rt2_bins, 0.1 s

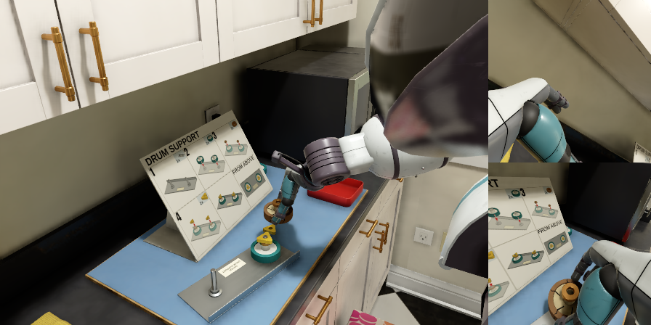R 563 -541 1037, 38 16 -91, 38 -92 0, 46, tips 21 11 153, 22 100 148, 9 55 79. L 661 119 1156, 31 -93 -22, -94 -25 -25, 119, tips 21 13 152, 30 -130 154, 6 -130 154. Camera 147 220 1591, 51 -74 -44, -84 -55 -4

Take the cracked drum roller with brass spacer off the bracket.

0 126 110 125 128 128 129 189 128 128 128 128 128 128 128 128 128 128 128 128 128 128 128 0 128 128 128 128 128 128 128 128 128
